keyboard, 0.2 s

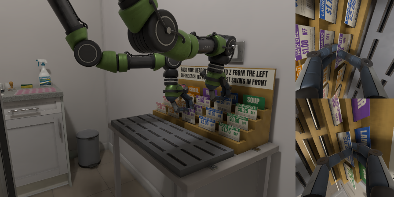R 307 176 819, 38 84 40, 78 -52 35, 0, tips 0 7 135, 12 19 147, -12 19 147. L 171 237 865, 53 84 14, -69 52 -51, 0, tips 0 -8 135, 12 -19 146, -12 -19 146. Base. Camera 305, 0 20 98, 100 1 0

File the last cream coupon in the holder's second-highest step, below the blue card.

R> f10 L> f10
